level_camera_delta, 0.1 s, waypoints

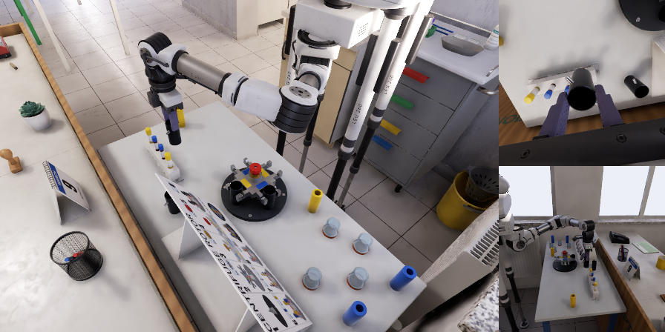R -219 561 685, -1 100 0, 59 0 -81, 37. Base. Camera 774, 2 74 67, 100 -2 0

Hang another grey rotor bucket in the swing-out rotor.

R603509478500529499464 B500501499
